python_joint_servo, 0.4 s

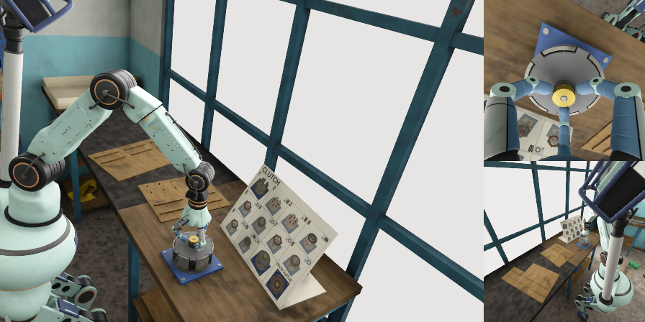R joints 42 26 102 7 45 -130, 351 -337 87, -1 -2 -100, 11 99 -2, 41, tips 0 -29 133, 25 14 133, -24 14 133. Torso joints 240. Base. Camera -154 -1129 922, 56 68 -48, 81 -56 15
arm.servo_j([0.733, 0.458, 1.775, 0.127, 0.779, -2.277])
arm.gripper.move(0.041)
arm.move_thumb(0.000, -0.029, 0.133)
arm.move_index(0.025, 0.014, 0.133)
arm.move_middle(-0.024, 0.014, 0.133)
torso.move(0.240)
base.move(0.000, 0.000, 0.000)

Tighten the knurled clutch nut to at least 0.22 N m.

arm.servo_j([0.739, 0.454, 1.784, 0.142, 0.768, -2.855])
arm.move_thumb(0.000, -0.029, 0.132)
arm.move_index(0.024, 0.014, 0.133)
